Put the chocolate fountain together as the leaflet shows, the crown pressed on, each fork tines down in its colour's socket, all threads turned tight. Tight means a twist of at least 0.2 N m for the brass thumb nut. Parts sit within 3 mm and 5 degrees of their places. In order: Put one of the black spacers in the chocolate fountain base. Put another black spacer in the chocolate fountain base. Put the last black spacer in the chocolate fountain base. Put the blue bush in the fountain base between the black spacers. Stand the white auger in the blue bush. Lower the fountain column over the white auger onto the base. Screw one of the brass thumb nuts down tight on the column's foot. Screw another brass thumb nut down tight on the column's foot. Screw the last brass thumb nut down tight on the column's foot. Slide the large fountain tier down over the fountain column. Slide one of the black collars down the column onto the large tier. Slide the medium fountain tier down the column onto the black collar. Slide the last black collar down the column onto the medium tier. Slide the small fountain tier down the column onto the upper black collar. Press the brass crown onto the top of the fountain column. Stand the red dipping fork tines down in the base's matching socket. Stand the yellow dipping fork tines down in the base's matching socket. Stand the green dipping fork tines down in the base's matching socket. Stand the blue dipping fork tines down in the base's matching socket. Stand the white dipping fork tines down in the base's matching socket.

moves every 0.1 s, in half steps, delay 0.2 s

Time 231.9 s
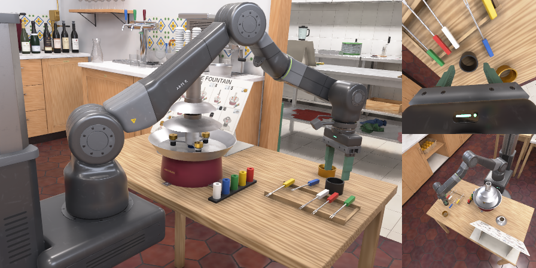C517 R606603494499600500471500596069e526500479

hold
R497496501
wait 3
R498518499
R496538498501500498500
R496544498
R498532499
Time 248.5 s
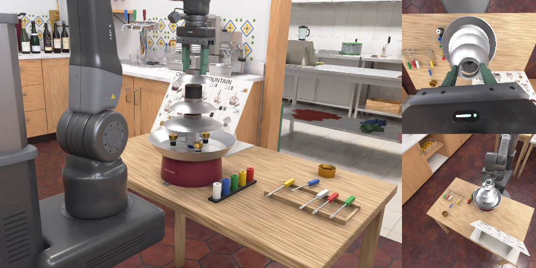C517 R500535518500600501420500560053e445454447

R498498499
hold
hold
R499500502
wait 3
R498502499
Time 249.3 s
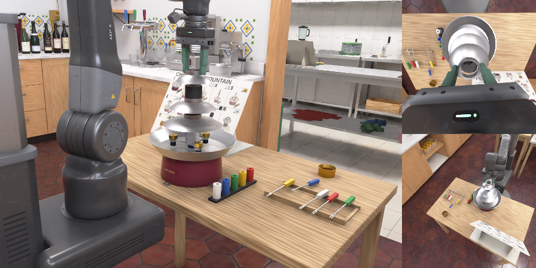C517 R500536519500600501420500560053e445454447

R496506498
R497506496
R500502500
R500502500
hold
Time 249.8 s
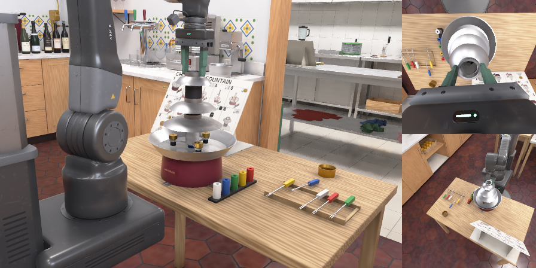C517 R499537518500600501420500560053e445454447

R496500498
R497500496
R499500497
R501500498
hold
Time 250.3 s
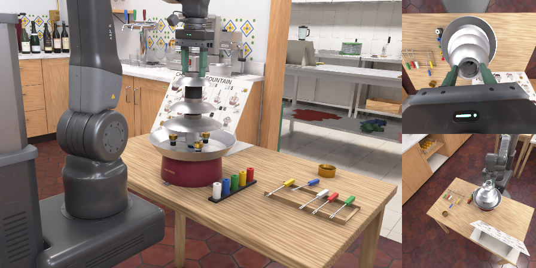C517 R499537518500600501420500560053e445454447

R500500500
R499504502
R500508500
R498506499
hold
hold
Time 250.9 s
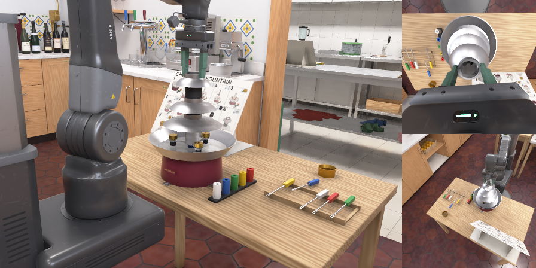C517 R499538518500600501420500560053e446454448

R500512500
R500526500
R500526500
R499516497
R499508497
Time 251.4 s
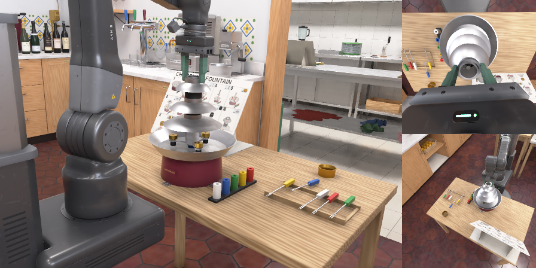C517 R499542518500600500420500560053e446454448

hold
hold
R500500500
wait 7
R500500500500500500513
hold
hold
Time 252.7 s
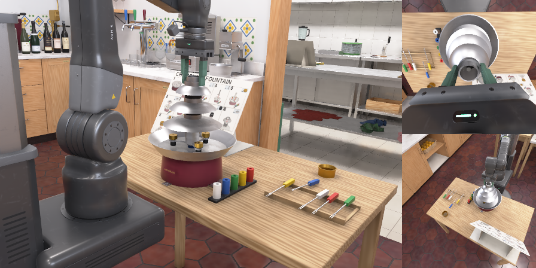C517 R499544518500600500420500561053e446454449

hold
R501492498
R504466500500502500500
R515444501499504502509
R548452503496512503500
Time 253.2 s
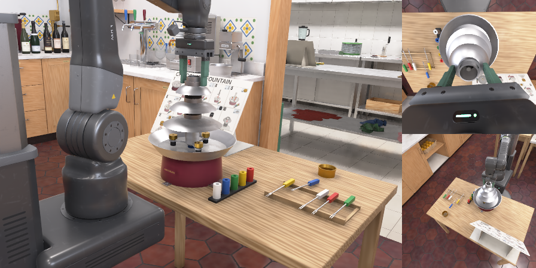C517 R499543518500600500420500561066e446454449

R582472508494520503500
R602496509493524505500
R604514509494524506500
R601530507495520504500
R595544506497514501500
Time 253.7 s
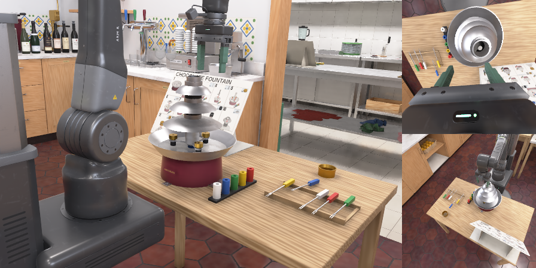C517 R515534520497600497429500571075e453455458

R588556504501508498500
R584564504501506498500
R580568502
R580570502502502496500
R579570501503502495500
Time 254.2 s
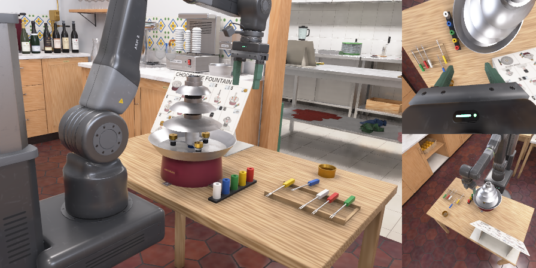C517 R541547522494600496439499579075e472461473

R579570501502502496500
R579570501502504496500
R579570501502504496500
R580568502502504496500
R580566504502506496500
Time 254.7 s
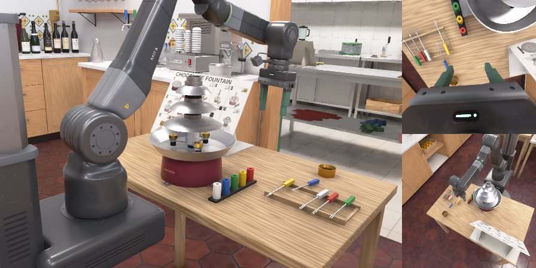C517 R563566522496600497441500581075e491472483

R581566505502508496500
R581566505502508496500
R581566505502510496500
R581566505502510496500
R581564505502512496500
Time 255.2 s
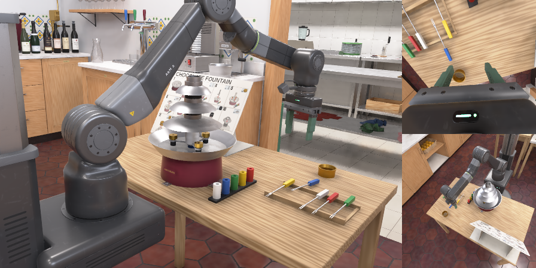C517 R586585524497600499446500584075e510489490

R579562506502512496500
R567552506502510496500
R550538504501508498500
R526518503
hold
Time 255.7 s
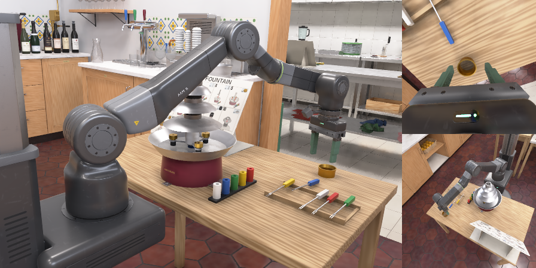C517 R608603525499600500455500589075e526512495

hold
hold
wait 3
R497496501
hold
R497498501
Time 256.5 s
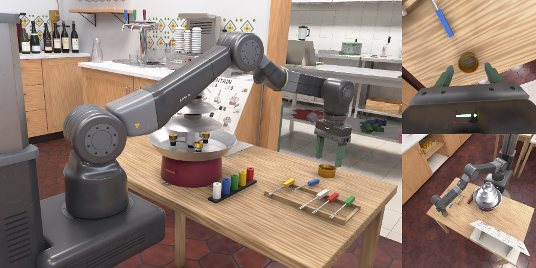C517 R611605526500600500456500590075e529517495

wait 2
R498510499
R499530497
R497542496
R496538498
R497522501
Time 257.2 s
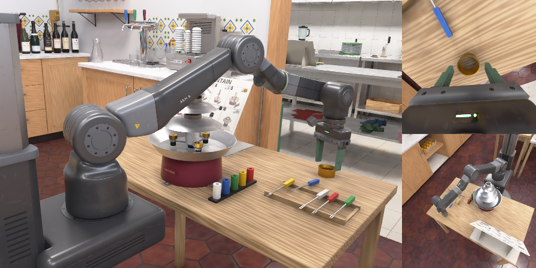C517 R611609525499600500456500590075e529518496

hold
R498500499
R498498499499502497460
R498498499501502498460
R497498501500500500460
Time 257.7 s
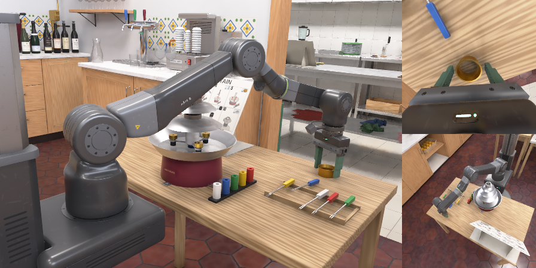C517 R611614525500600500457500590075e530521496

R498498499500500500460
R497498501500500500460
R498498499500500500490
R496490500500500500490
R494464499500500500490
R485434499500498500500
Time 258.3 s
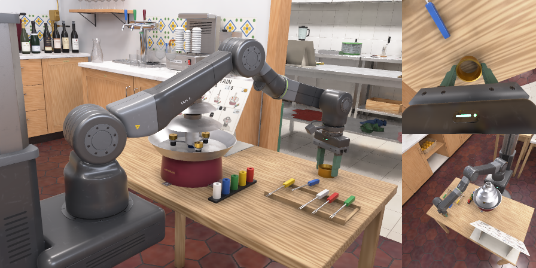C517 R611614525500600500457500590056e530521496

R462418498499496502500
R440416497497496505500
R427416497497496505500
R423420495497496505500
R421422494498494504500
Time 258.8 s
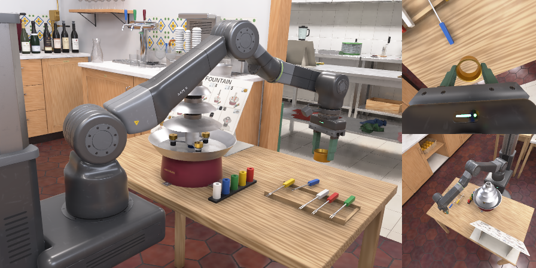C517 R604598525498600499455500589056e524507494

R420424496498494504500
R418426497498492504500
R416428496499490502500
R416430496500490500500
R414432495501490498500
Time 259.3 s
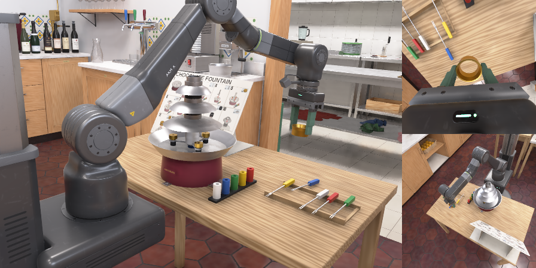C517 R583577524496600498450500587056e507485489

R414434495501488498500
R414434495502486496500
R413436496502486496500
R413436496504488497500
R414436495503488499500
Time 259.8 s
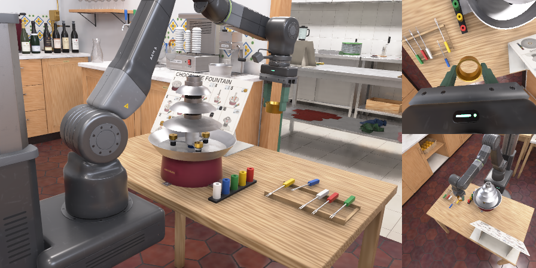C517 R560559523498600498441500581056e486468480

R414436495501486498500
R414436495502486496500
R414434495504488497500
R412434494503488499500
R412438496503486499500
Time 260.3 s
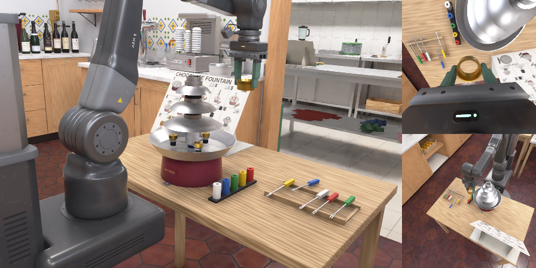C517 R537542522501600501431501573056e465458468

R410446495503486499500
R406458493500488500500
R405482490496490503500
R413506489494492506500
R443532492
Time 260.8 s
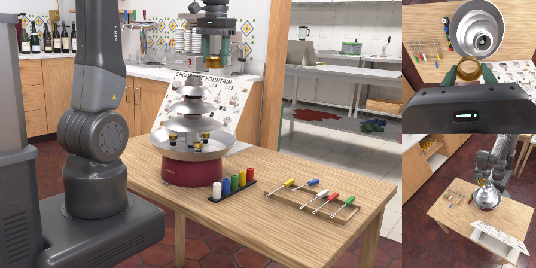C517 R512527520503600503423500564056e449454452

R475544496498498504500
R494530499
hold
hold
hold
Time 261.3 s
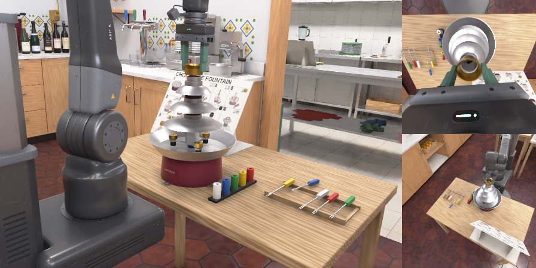C517 R499534519500600500420500561056e445454447

hold
hold
R503500499
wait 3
R501500498
R499506497
R497508496
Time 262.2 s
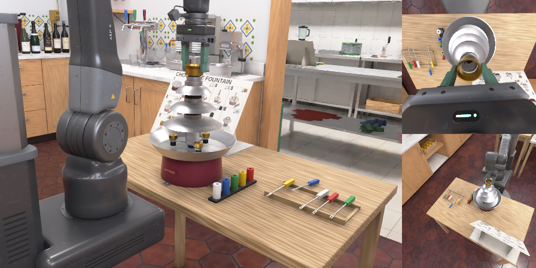C517 R500534519500600500420500561056e445454447

R498506499
hold
hold
R498500499
hold
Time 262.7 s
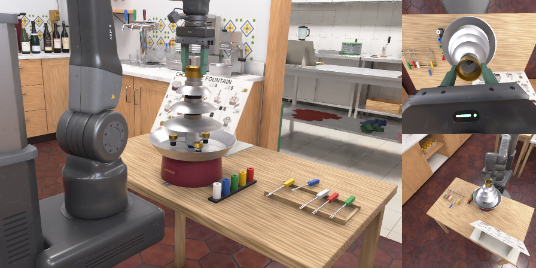C517 R499535518500600500421500561056e446454447

R499500497
R502500496
hold
R500502500
hold
R500506500
R500506500
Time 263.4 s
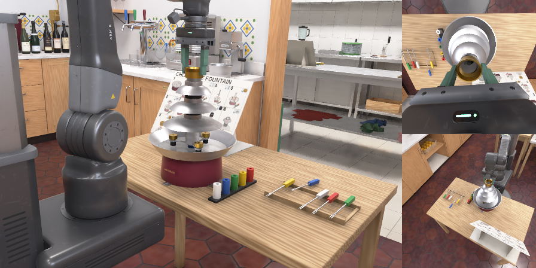C517 R500536518500600500420500561056e445454447

R498504499
hold
hold
R501500498
R501504498
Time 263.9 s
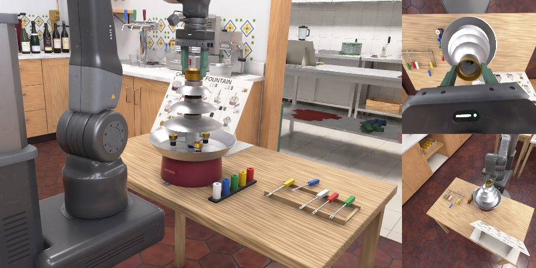C517 R499537518500600500421500561056e446454447

R500510500
R500510500
R500510500
R498514499
R498518499
hold
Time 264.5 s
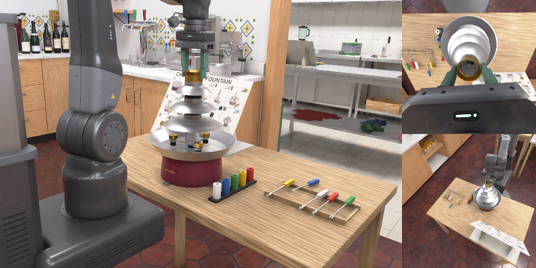C517 R500538518500600500420500561056e446454448

hold
R499510497
R499502497
R499498497
R499496497
hold
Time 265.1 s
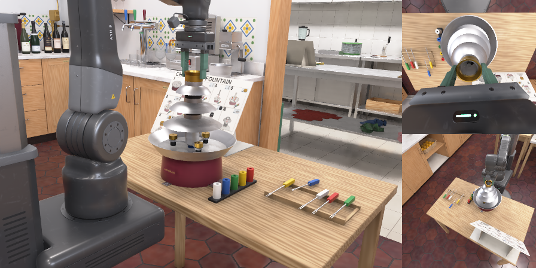C517 R500539518500600500420500560056e446454448

hold
R499498497
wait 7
R499500497500500500515
hold
hold
hold
hold
R500498500
R500492500
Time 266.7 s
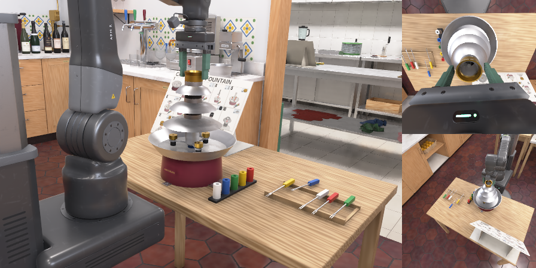C517 R499539518500600500420500560071e446454448

R504464497
R516442491499502502460
R546448475494506506460
R574470460492508511460
R588500454489510512460
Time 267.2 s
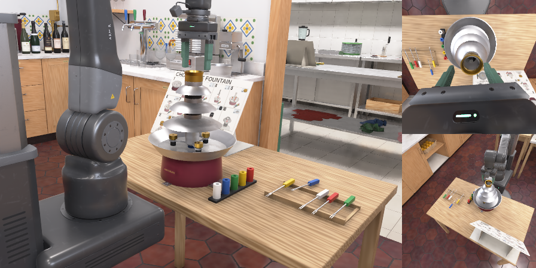C517 R502530517499600499421499561070e445454447

R587524452489508512480
R579544454489504512500
R572558455486502513500
R568566457486502513500
R567570459487500511500
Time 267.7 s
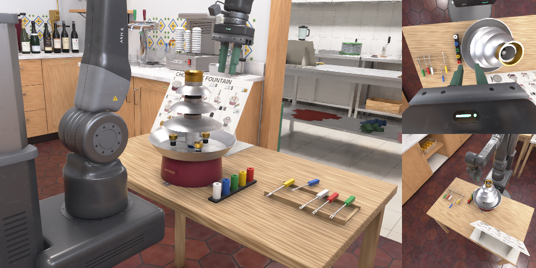C517 R524535504486599490425496567019e457455458

R567568456487500511500
R566566458487500511500
R567568459487500511500
R568568462488500509500
R568566462490500510500
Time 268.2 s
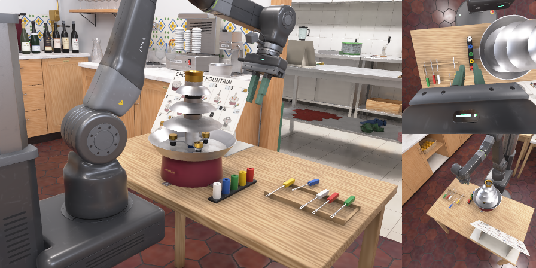C517 R543553493474594478426495568019e478462469

R567566461490500510500
R567568464490500510500
R568568466491498509500
R570566467491498509500
R570566467491498509500
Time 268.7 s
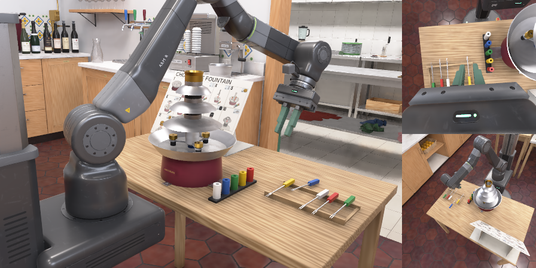C517 R563572483464588469427494568019e503476477

R571568470492498507500
R570568472492498507500
R571568474492496507500
R568566475493496505500
R557554478494498503500
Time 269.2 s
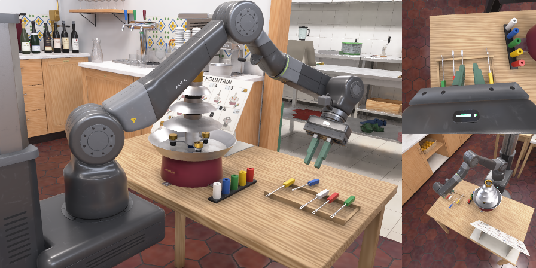C517 R583591475457582462426493567019e525499480

R543540484495498504500
R523520492
hold
hold
R496498500
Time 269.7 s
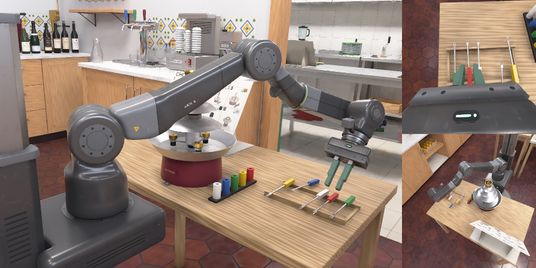C517 R595602470455578458425493566019e538520480

R497504501
R496520500
R495536497
R495540497
R496532498
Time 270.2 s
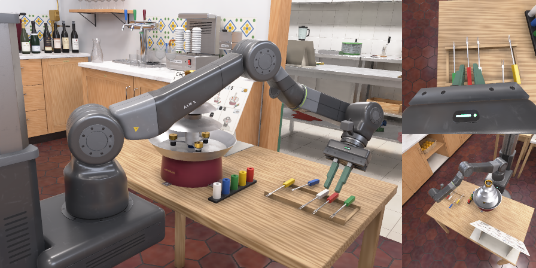C517 R594605470455579458425493566019e538521481

R497516501
hold
hold
R498498499500502500481
hold
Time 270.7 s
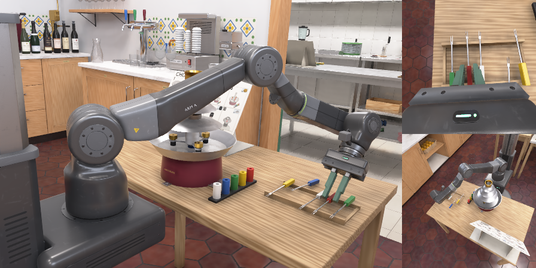C517 R594611470455579458425493566019e539524481

hold
hold
hold
hold
hold
hold
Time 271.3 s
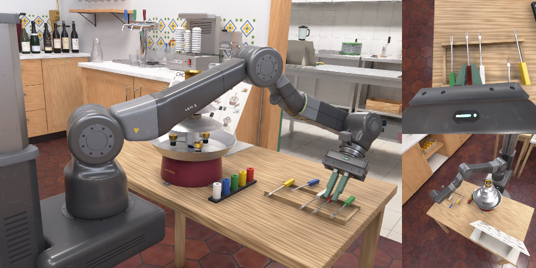C517 R594611470454579458426493567011e539524481

hold
hold
R496496500
R495496502
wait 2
R498492499501500498500
R496468500505500496500
R492440502508502493500
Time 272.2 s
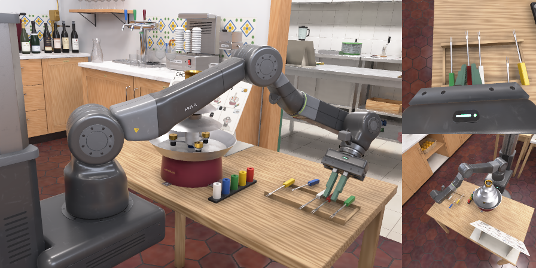C517 R594611470454579458426493567011e539524481

R486422506517506489500
R481416510526508485500
R478412511531508480500
R477414513531508480500
R475422514529508479500
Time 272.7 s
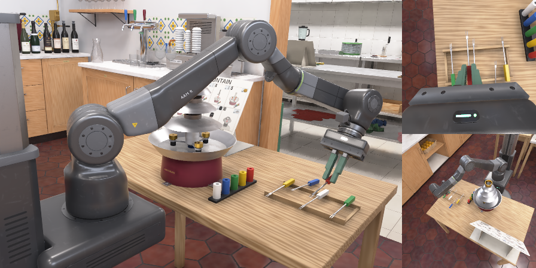C517 R592596472460587470427490568011e532506476

R471428516529508479500
R464436517531508480500
R458446518531506480500
R450456521529506479500
R446462523529506479500
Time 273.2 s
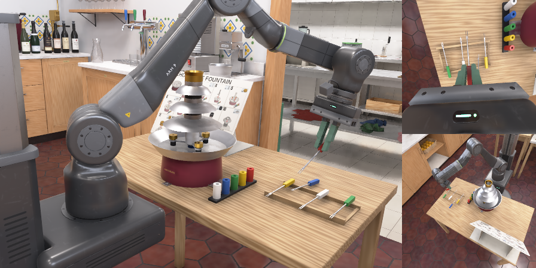C517 R584576476477597499430484570011e513481467

R442468523529504479500
R439472524530504478500
R439476524528504477500
R441480525527504478500
R446486528527506478500
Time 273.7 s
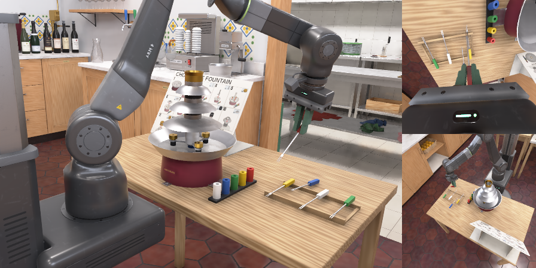C517 R570566482498596527430479568011e490465458

R452494531528506477500
R456502535528504477500
R460510535528506477500
R467518537527506476500
R470524538525506475500
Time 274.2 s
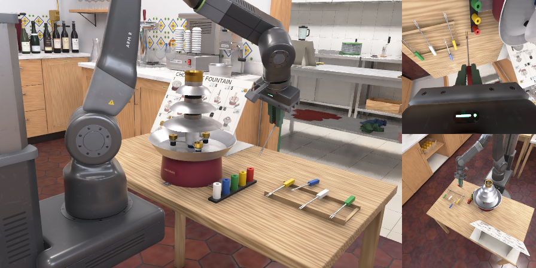C517 R556564490520584551428477566011e471457453

R472528539525508475500
R474532536522508476500
R483542523514504483500
R493546510507500492500
R498530504
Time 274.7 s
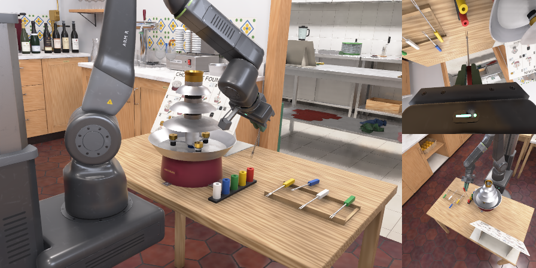C517 R548571500541563565428479566011e470457452

R497510501
R497500501
hold
hold
hold
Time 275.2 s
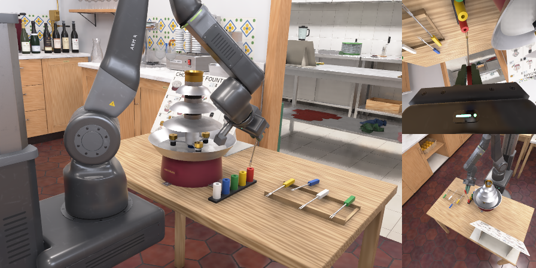C517 R548578501544560567427480565011e478459453

hold
R499500502
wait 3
R498502499501500498500
R501506498
R502506496
R502504496
